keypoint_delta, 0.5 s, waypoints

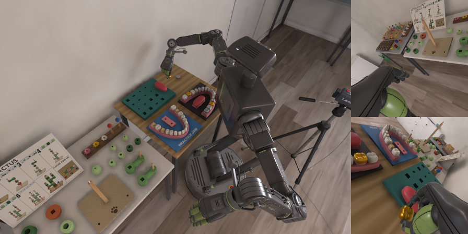R -38 1028 1169, -1 100 -1, -37 -1 -93, 16, tips 15 26 124, 15 68 126, 7 45 62, -10 43 56, -22 42 51. L 123 795 187, 0 100 0, 98 0 18, 96, tips 15 12 123, 21 -106 124, 4 -106 125, -13 -107 122, -28 -104 102. Base. Camera 1124, 1 80 61, 100 -1 0

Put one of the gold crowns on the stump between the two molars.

R513500430484500485521500512t501511497i501489497m500499500r500500500l501499501 L500501500 B500500500
